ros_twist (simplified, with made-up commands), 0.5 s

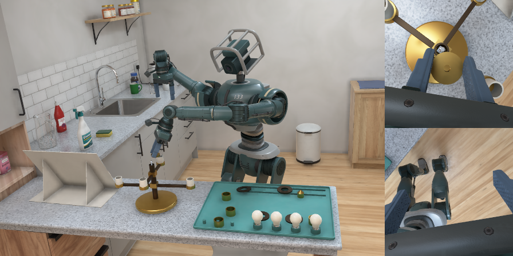R 330 -262 437, 0 0 -100, 0 -100 0, 110. L 594 -60 255, 40 -27 -88, -53 -85 2, 38. Base. Camera 1594 1310 920, -64 -70 -32, -72 69 -9

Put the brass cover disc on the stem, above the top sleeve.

right_twist: {linear: {x: 0.000, y: 0.000, z: 0.000}, angular: {x: 0.00, y: 0.00, z: 0.00}}
right_gripper: {position: 0.110}
left_twist: {linear: {x: 0.024, y: -0.006, z: -0.006}, angular: {x: 0.01, y: -0.01, z: 0.00}}
left_gripper: {position: 0.030}
cmd_vel: {linear: {x: 0.000, y: 0.000}, angular: {z: 0.000}}
